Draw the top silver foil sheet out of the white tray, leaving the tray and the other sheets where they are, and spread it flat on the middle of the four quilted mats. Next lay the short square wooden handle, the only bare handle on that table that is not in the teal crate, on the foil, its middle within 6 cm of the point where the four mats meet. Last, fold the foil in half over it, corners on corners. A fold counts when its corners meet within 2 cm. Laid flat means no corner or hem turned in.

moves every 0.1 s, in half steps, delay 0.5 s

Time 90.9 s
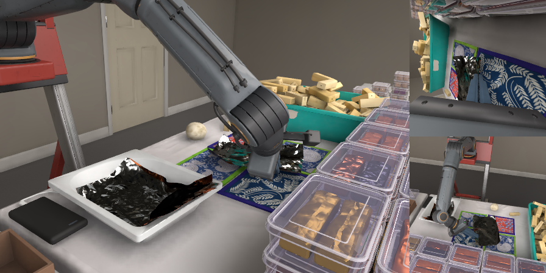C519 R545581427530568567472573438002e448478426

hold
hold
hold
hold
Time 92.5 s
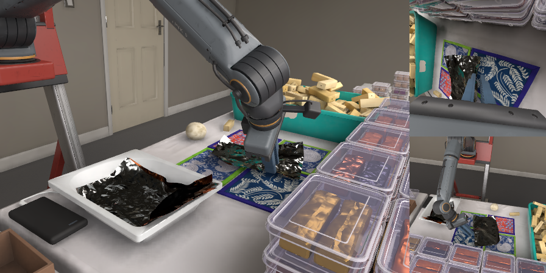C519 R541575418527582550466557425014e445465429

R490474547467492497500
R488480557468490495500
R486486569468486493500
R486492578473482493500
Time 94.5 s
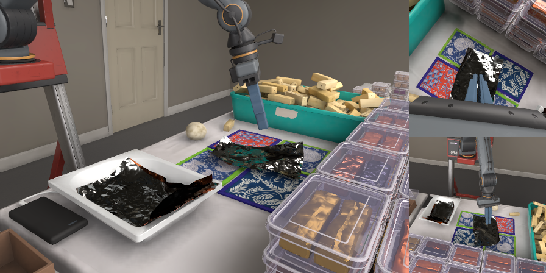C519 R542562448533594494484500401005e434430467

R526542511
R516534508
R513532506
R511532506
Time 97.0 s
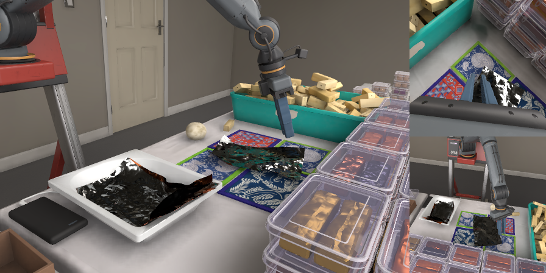C519 R560570464534594503511500401018e448446471

R458488549501464503500
R458494549499464502503
R457500551500464500500
R457504551502464501504
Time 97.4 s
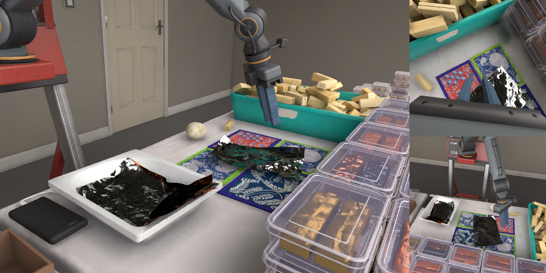C519 R550565475532594513538500407027e442437473

R458510549502464501500
R457512551502464501504
R457512551500464500500
R458514549500464500503
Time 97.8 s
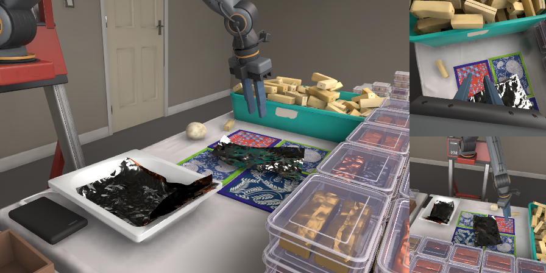C519 R540563486527594521562499421035e438432476

R457514551502464501500
R458514549502466501500
R465510539500472500500
R476508528500480500500
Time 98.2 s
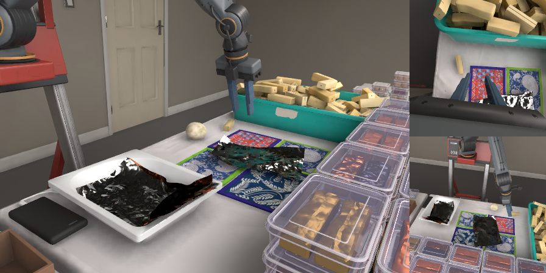C519 R531565498520594528581500442043e436430479

R487504512502490501500
R497500503502496501503
R500500500
hold
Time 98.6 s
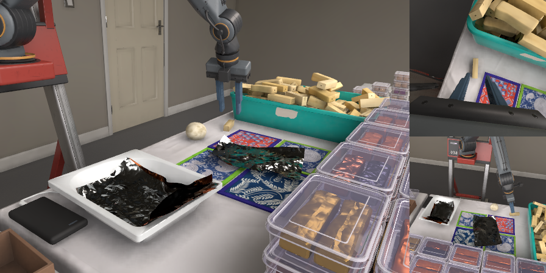C519 R522568508512594532594500465046e435430482

hold
hold
hold
R505510504500502500497
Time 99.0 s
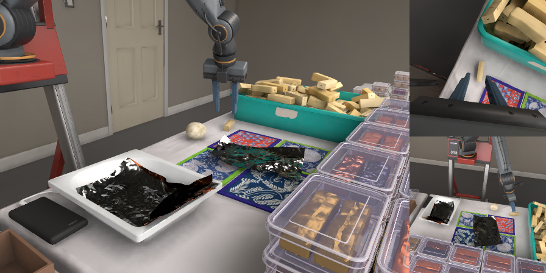C519 R519569511510594533596500472046e435430484

R509524510498502499494
R514538513
R516546516500500500492
R513548517
R509540516
R505530510
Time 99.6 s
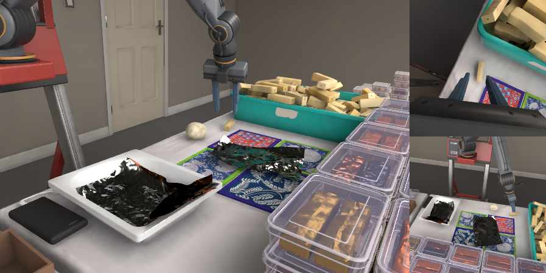C519 R520570511510594533596500471049e436430484

R502518505
R501508503
hold
hold
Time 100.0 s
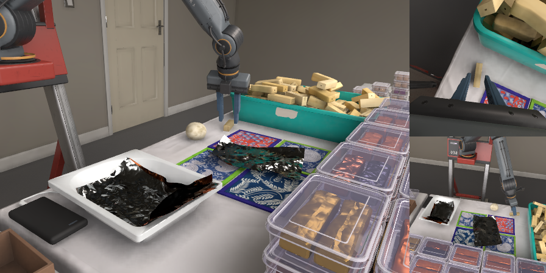C519 R523580515509594533596500471041e442437486

R500500500500500500472
hold
hold
hold
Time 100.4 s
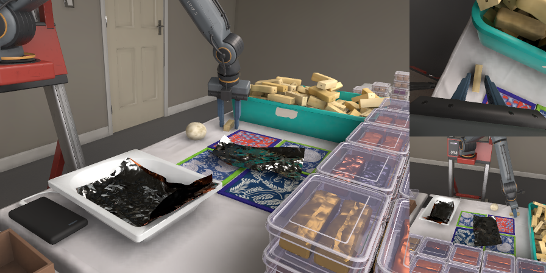C519 R523584516510594533596500471041e444440487

hold
hold
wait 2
R500480500
R500460500
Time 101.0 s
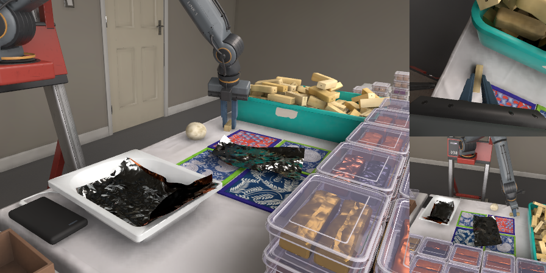C519 R523584516510594533596500471019e444440487

R499438497
R501426496500502500500
R503432486500510500500
R507450475499518502500
R509466467499522502500
R509480467500524500500
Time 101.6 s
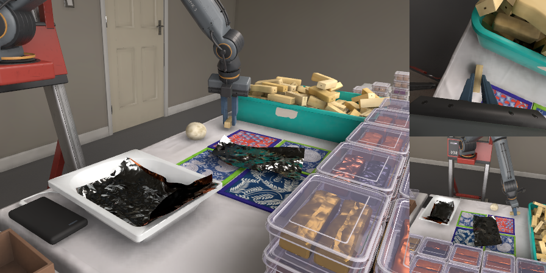C519 R523580516510594533596500471019e442438487

R509490463500528500500
R511492457498530499500
R512496453498532499500
R513498451500534500500
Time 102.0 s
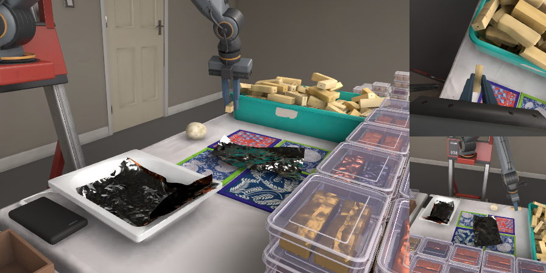C519 R524566513512594532593500464019e435430485

R513498450500536500500
R513498450498536499500
R513500451498534499500
R511500449500534500500
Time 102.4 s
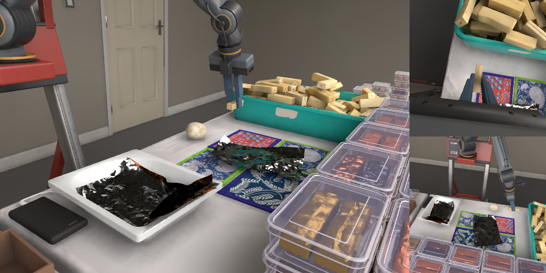C519 R527563505519594528584500445019e433427482

R511498449500536500500
R511498449498536499500
R511500449497534501500
R511500449500534500500
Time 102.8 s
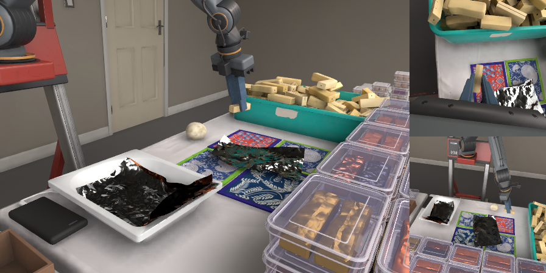C519 R529562494526594522566500425019e431426479

R511500449500536500500
R511498449498536499500
R511498449498536499500
R509498450500534500500
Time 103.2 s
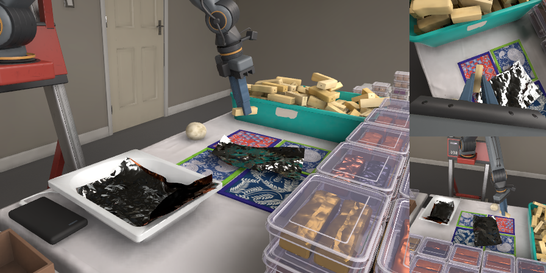C519 R532562482531594515543500410019e430425476

R508500452499532502500
R509504455497532501500
R508508458498528499500
R506512464500524500500
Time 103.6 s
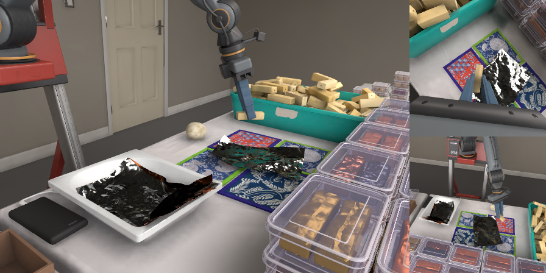C519 R535562471534594506517500402019e431426474

R505520468500522500500
R505528474498518499500
R504538482498512499500
R501546490500508500500
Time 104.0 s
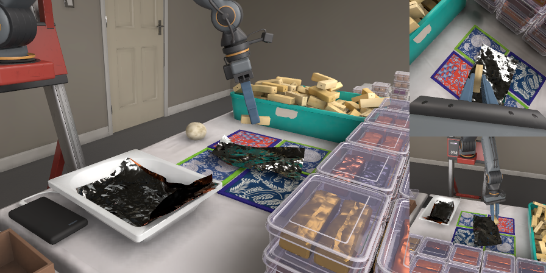C519 R537562460534594497492500400019e432427472

R502550494
R501550498
R500542500
R498530499
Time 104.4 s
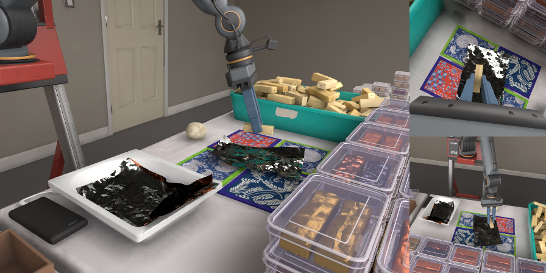C519 R538566453533594491476499403019e435430470

R500516500
hold
hold
hold
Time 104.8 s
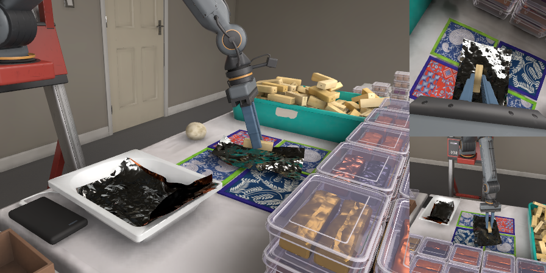C519 R539577452532594490472500404019e441436469

hold
R500502500
R500506500
R500508500
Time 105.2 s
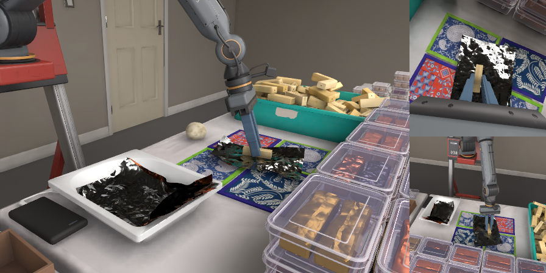C519 R539582452533594490472500404019e443438469

R500508500
R500510500501500498500
R500500500500500500500
hold
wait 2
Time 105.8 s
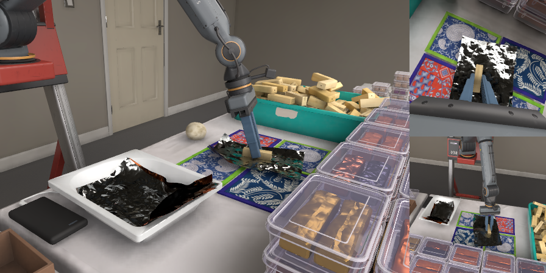C519 R539583452533594490472500404019e443439469

hold
hold
R498500499500500500517
hold
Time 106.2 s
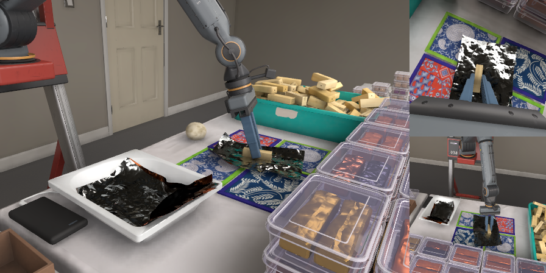C519 R539583452533594490472499404019e443439469

R500500500
hold
hold
hold
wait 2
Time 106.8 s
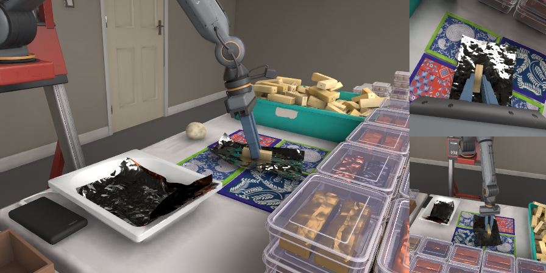C519 R539583452533594490472499404019e443439469

hold
hold
hold
hold
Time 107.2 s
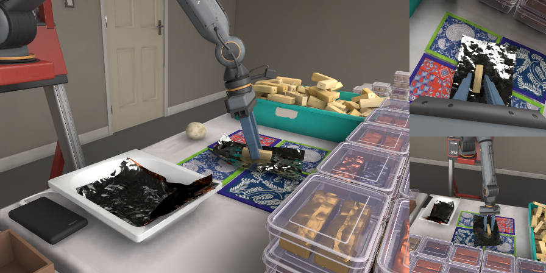C519 R539583452533594490472499404036e443439469

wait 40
R500482500
R499464497503500499500
R493450489504502499500
R485448476506504502500
R473458450513504505500
R459478429521506507497
R455490423530506506500
R459496431534504506500
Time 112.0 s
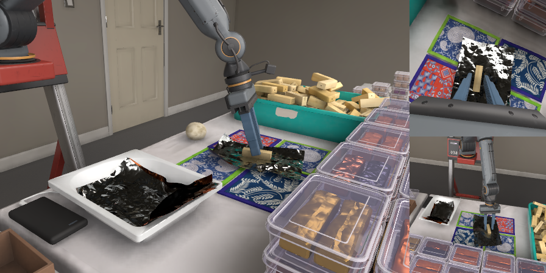C519 R539579452533594491472500404036e441437469

R465502441535502504500
R473506455536500500500
R482510466537498496500
R487514476536498494500
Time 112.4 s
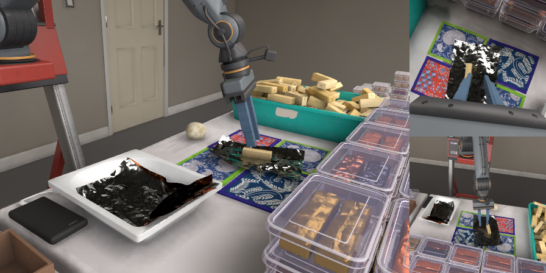C519 R533570441530595499468509405036e435432461

R492516487535498491500
R496516492534498488500
R499516497527498488500
R498510499520500492500
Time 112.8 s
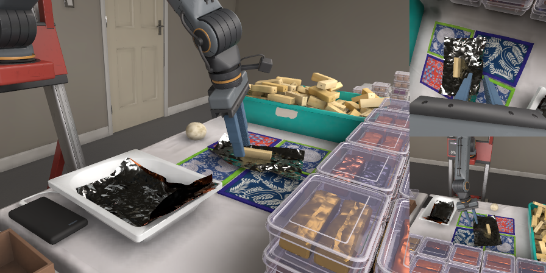C519 R525570427528593523466532412033e432435446

R500506500510500495500
hold
hold
hold
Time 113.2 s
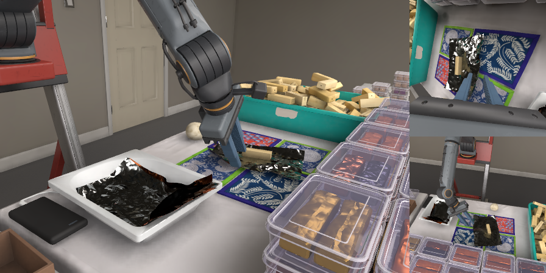C519 R522574424533582548470557423033e434445433

R499502502
R501504504499498502500
R502506507501498504500
R504506508
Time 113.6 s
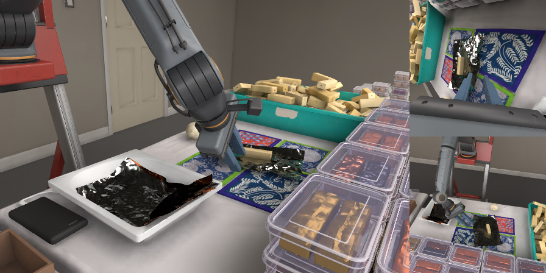C519 R522576424536575555473565429033e434449429

R503506510501498503500
R503506510
R503508510499498502500
R503506510501498504500
R503506510
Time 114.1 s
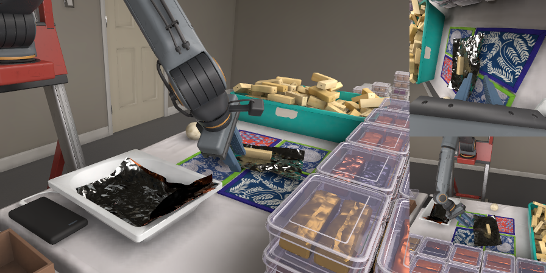C519 R523576425534576556473565429033e435450429

R502506507499498502500
R502508507499498502500
R502510505
R501510503
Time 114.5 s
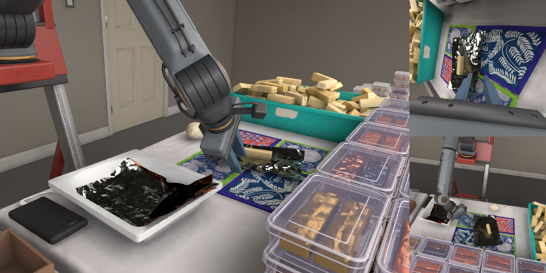C519 R523578427532576556473564428033e437451430

R499510502
R500500500
hold
hold
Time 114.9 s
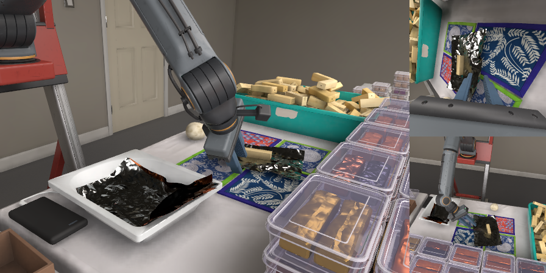C519 R524580428530577557472564428033e438452430

hold
hold
hold
R499498504502494505500
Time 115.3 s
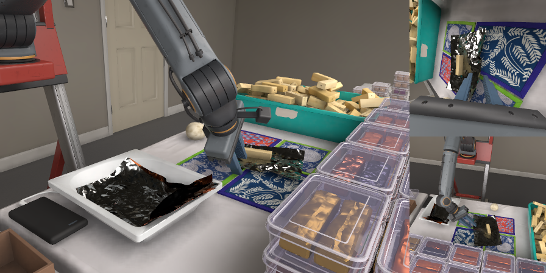C519 R524580429530577557472564428033e438453430

R496498505506490508500
R497500509504492506500
R500498513503496503500
R503498516
R506500515
R507498515
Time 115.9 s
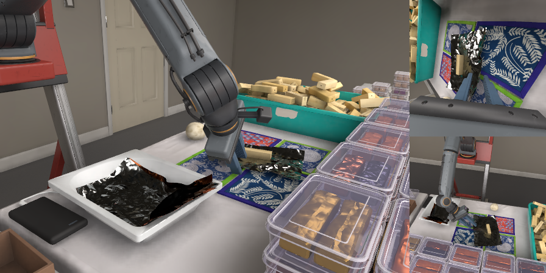C519 R524580429527577558473564428033e439454430

R509498511
R507496509
R504498506
R503498503
